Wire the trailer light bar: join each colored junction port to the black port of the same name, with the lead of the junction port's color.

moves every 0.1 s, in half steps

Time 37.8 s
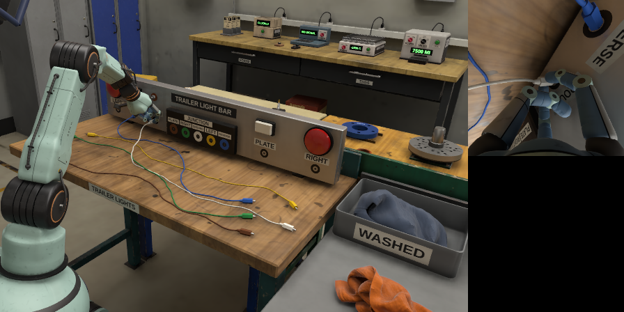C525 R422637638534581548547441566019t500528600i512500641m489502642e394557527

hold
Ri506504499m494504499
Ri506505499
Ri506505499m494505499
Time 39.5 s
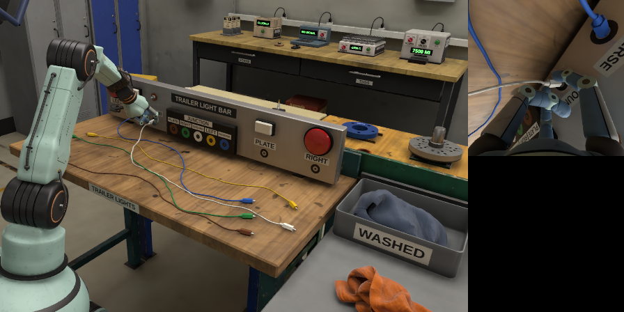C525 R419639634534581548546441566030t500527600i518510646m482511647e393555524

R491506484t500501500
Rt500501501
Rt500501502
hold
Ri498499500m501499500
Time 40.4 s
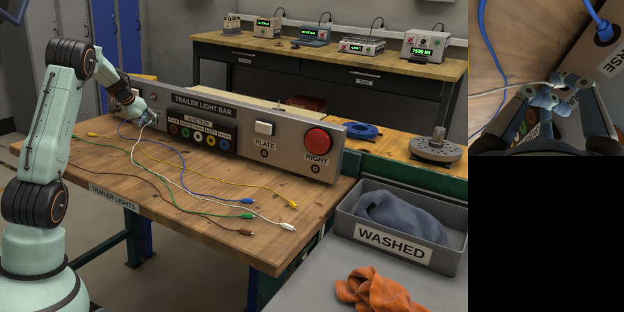C525 R418640632533581548546441566024t500528601i513508644m486508645e393555523

Rt500500501i497498498m503498498
Ri497498498m503498498
Ri497498498m503498498
Ri497498498m503498498
Ri497498498m503498498
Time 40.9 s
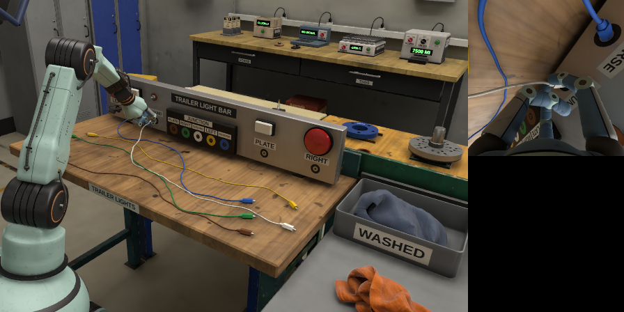C525 R418640632533581548546441566019t500528602i510506642m489506642e393555523

Rt500499500i497498498m503498498
Ri497498498m503498498
Ri497498498m503498498
Rt500499500i497498498m503498498
R501498502m503499498
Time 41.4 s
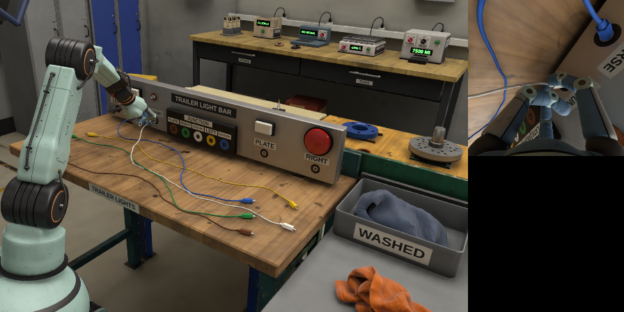C525 R418640632533581548546441566016t500527602i509505641m491505641e393555523

R501496506i497498498
R505496511i497499498m503499498
R508498514t500500499i496499498m504499498
R511500515i496500498m504500498
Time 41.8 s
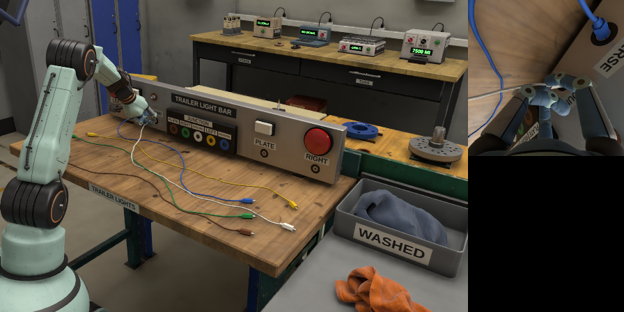C525 R419639634533581548546441566013t500527602i508501639m492501639e393555524

R514502516i496501498m504501498
R514502518t500501498i497502499m504501498
R516500521i498504501
R516500521
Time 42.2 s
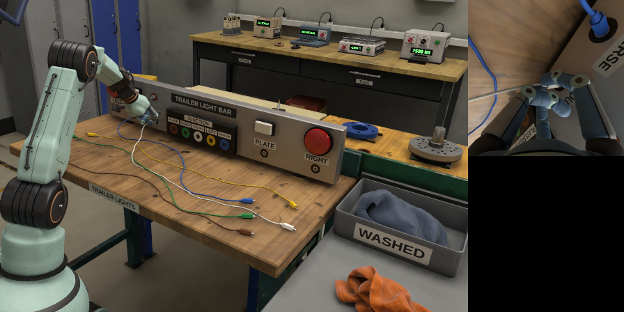C525 R421639636533581548546441566016t500527600i508494636m492494636e393557526

R515504520t500499500m501504501
R514502516t500499501m502505501
R513502514i498506502
hold
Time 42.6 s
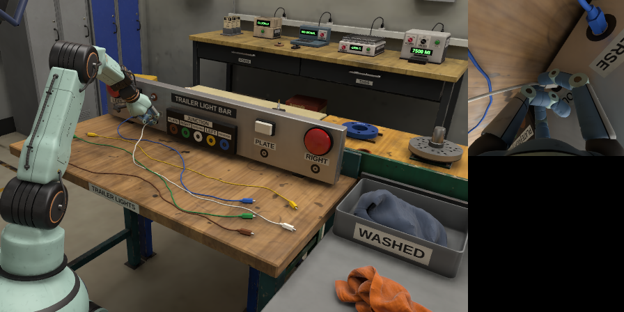C525 R421639638533581548546441566019t500527600i508490634m492490633e394558527

hold
R502504499t500501500
R496504491
R495502493t500501501
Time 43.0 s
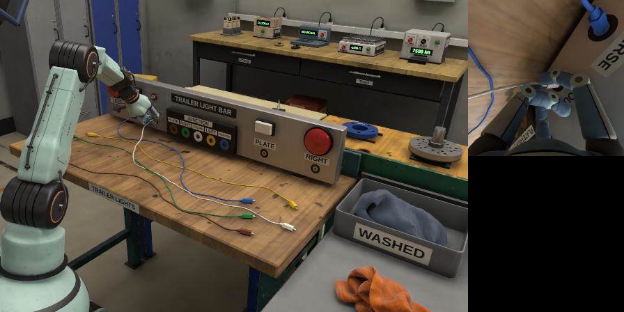C525 R421639637533581548546441566017t500527601i509493636m493494635e393557526

R499500498t500501502
Rt500501501i498503501
Rt500500498i498504501
hold
Ri498504501
R500500500i498505501
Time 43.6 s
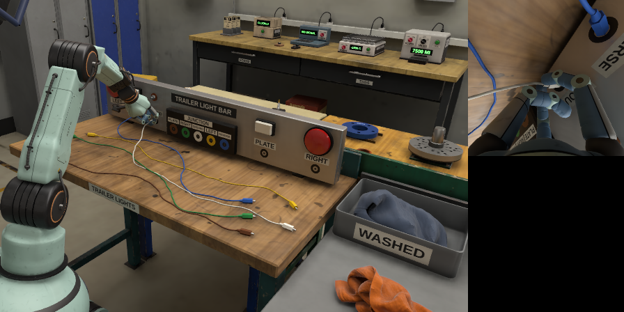C525 R421639636533581548546441566015t500528600i509495637m492496636e393557526

hold
Rt500500501
Ri498504501
Rt500500502i498505501
R503500503t500500502
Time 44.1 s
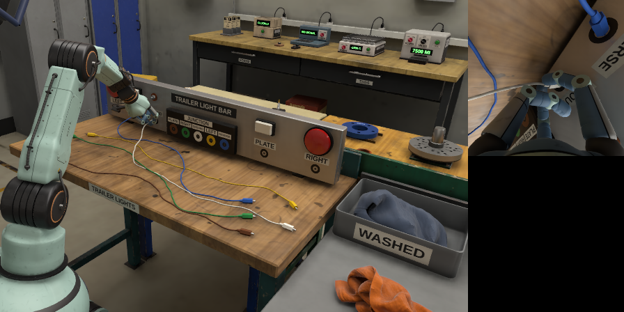C525 R420639636533581548546441566015t500528601i509497637m492497637e393557525

hold
R504500505t500500498
hold
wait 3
Rt500500501i509505503m498509506
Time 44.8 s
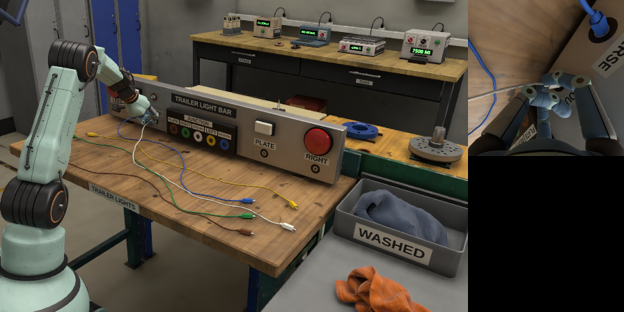C525 R420639636533581548546441566015t500528600i509496637m492496636e393557526

Ri507504499m491513507
Rt500500502m491515508
Rt500500502i506505499m492519507
Ri507506500m491519505
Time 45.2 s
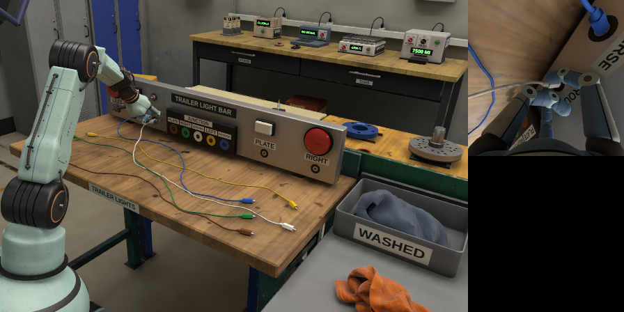C525 R421639637533581548546441566028t500528602i517501636m484513645e393557526

Rt500500498i509507502m493506504
Ri505506505m496497502
Ri497503503m500492500
Ri493502502
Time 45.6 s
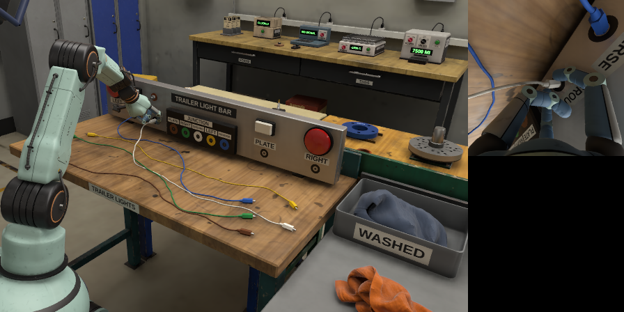C525 R421639637533581548546441566034t500528600i521508640m479513647e393557526

Ri494501502
Rt500500501i497501503
Ri500501503
R499498498t500500502i501502503
R494486487t500500502i502502504
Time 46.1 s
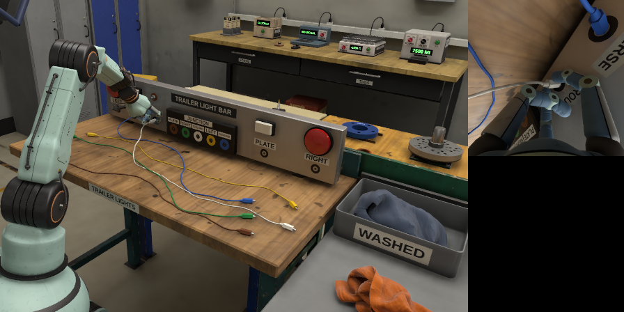C525 R421639636533581548546441566032t500528601i517509644m480512647e393557526

R489470470i502502503
R496464447500506500500
R512468427498514501500
R534480409496520502500
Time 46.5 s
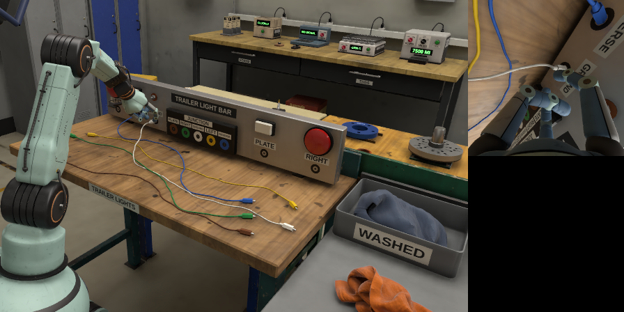C525 R421632626536581547550441564034t500528602i519511646m480512647e393550516

R552494399497524503500
R558500394497526503500
R560500393497526503500
R560498393495526502500
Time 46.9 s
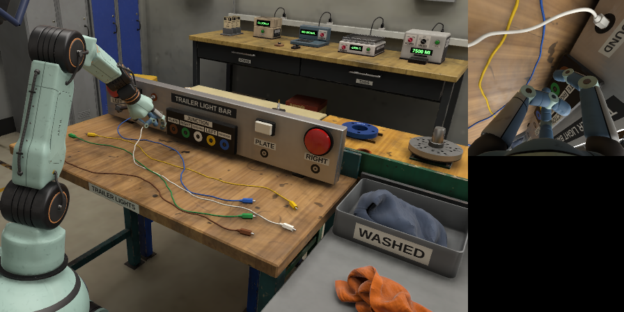C525 R433632603541582539562443555034t500528602i519511646m480512647e393544501

R560500393495526502500
R559500395497526503500
R561500395497528503500
R560498393495528502500
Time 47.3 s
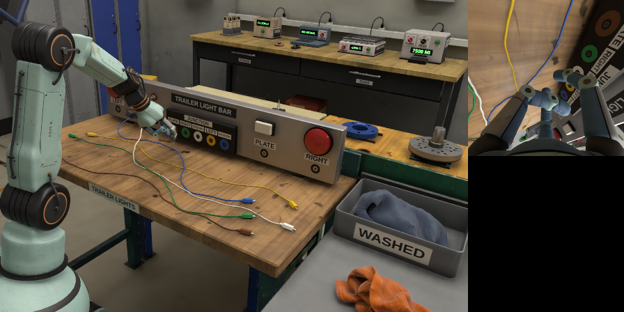C525 R446632579546584529573446542034t500528602i519511646m480512647e390541488

R561500395495528502500
R561500395497526503500
R561500395497526503500
R561498395497528503500
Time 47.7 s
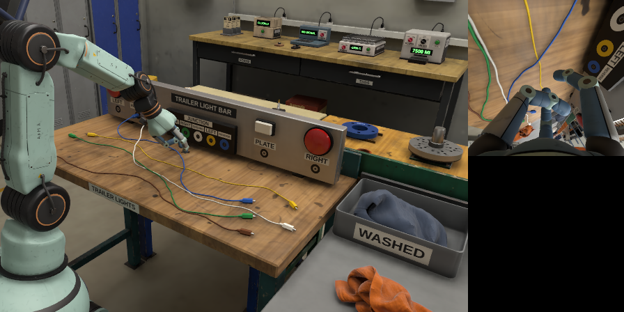C525 R459632556548586518581449528034t500528602i519511646m480512647e385539481

R561498395497528503500
R563500394499526503500
R564500393499526503500
R563498394497526503500
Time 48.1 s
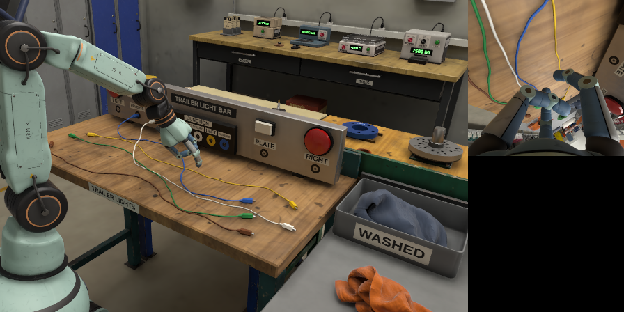C525 R472632532548587509587452512033t500528602i519511646m480512647e380539481

R563498394497528503500
R563500394499528503500
R564500391498526501500
R564500391496526502500
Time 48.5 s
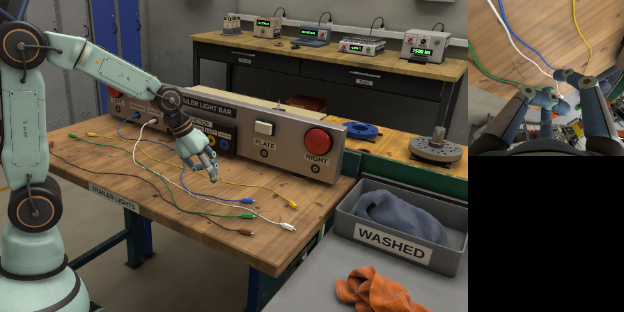C525 R485632509546589499589454495034t500528602i519511646m480512647e381540486

R564502391497526503500
R564506393499526503500
R563512396499526503500
R554516409499522503500
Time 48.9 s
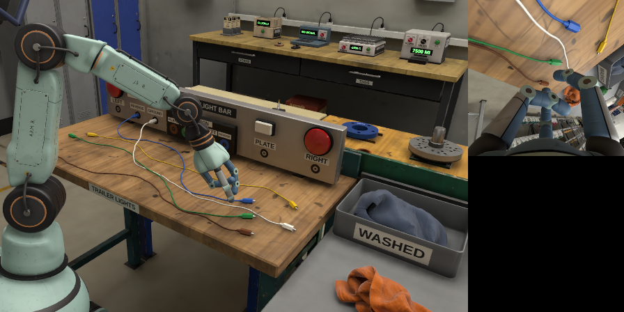C525 R498633486542590490587457478033t500528602i519511646m480512647e393541489

R544520426498518501500
R531518447498514501500
R521512464498510501500
R511506480
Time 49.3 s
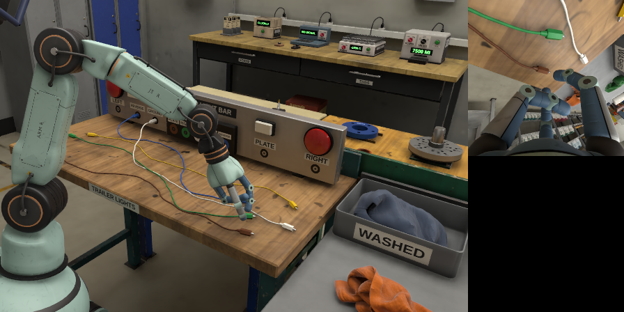C525 R505636473539591486585458469034t500528602i519511646m480512647e402543489

hold
hold
R501500502
hold
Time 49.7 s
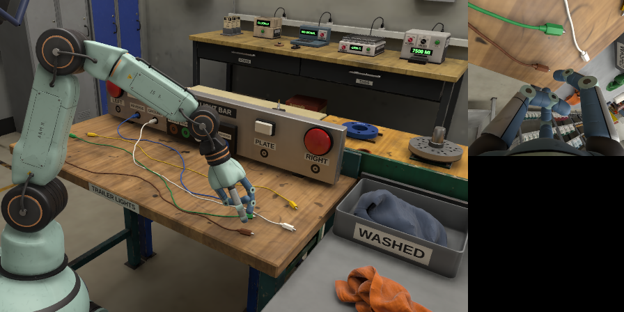C525 R506637472540591485585458468034t500528602i519511646m480512647e403543489

hold
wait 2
R497516499
R496534500
R494546501
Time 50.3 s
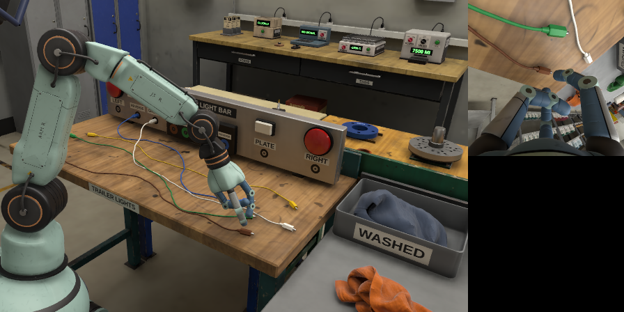C525 R505640472540591485585458469033t500528602i519511646m480512647e404544489

R496548500
R497536499
R497520499
R498510501
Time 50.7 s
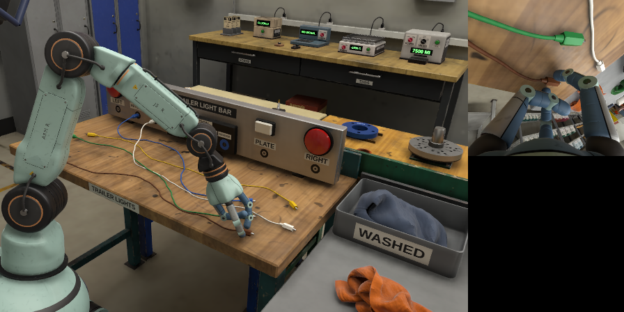C525 R505648472540591485585458469034t500528602i519511646m480512647e407545489

hold
hold
Rm501499500
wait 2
Ri491495499
